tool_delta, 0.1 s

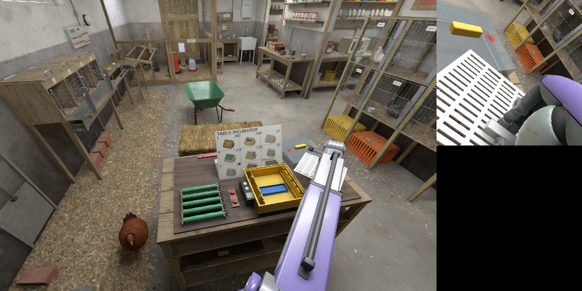R 566 680 672, 1 100 -3, 65 1 76, 7, tips 15 35 122, 23 57 122, 7 57 122, -8 29 65, -17 31 56. Base. Camera 1696, 0 62 79, 100 0 0

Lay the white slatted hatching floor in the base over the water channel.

R511486496500499480493t502516494i499493498m499493497r499500498l500500500 B500500500
